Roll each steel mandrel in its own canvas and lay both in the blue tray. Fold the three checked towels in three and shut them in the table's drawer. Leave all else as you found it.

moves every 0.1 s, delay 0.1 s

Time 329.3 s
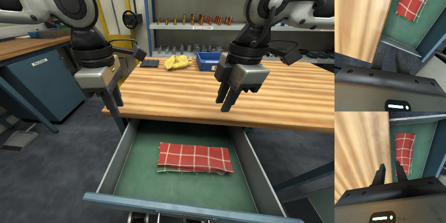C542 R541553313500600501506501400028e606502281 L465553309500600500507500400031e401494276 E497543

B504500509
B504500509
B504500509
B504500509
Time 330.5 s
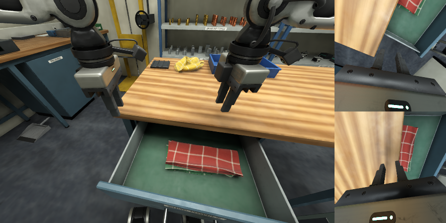C542 R541553313500600501506501400028e606502281 L465553309501600500507500400031e401494276 E497543

B503500506
B502500505
B502500505
B503500505
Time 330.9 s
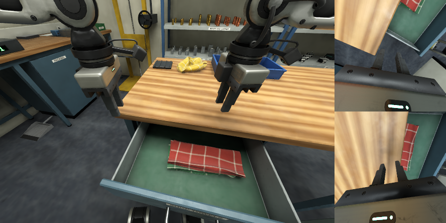C542 R541553313500600501506501400028e606502281 L465553309501600500507500400031e401494276 E497543

B502500504
B502500503
B501500503
B501500503
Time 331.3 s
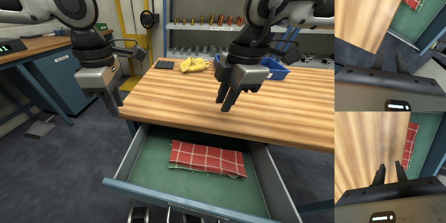C542 R541553313500600501506501400028e606502281 L465553309501600500507500400031e401494276 E497543

hold
hold
B501500501
B501500502
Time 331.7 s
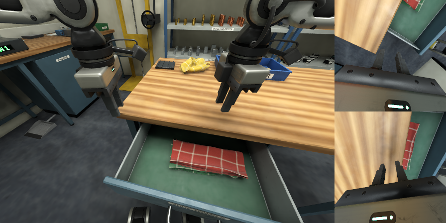C542 R541553313500600501506501400028e606502281 L465553309501600500507500400031e401494276 E497543

B503500505
B504500509
B506500512
B507500514
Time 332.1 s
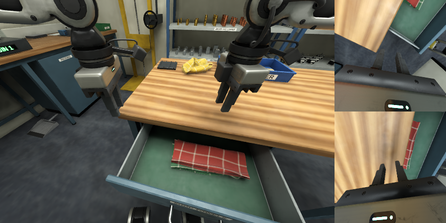C542 R541553312500600501506501400028e606502280 L465553309501600500507500400031e401494277 E497543

B508500515
B492501485
B484502468
hold
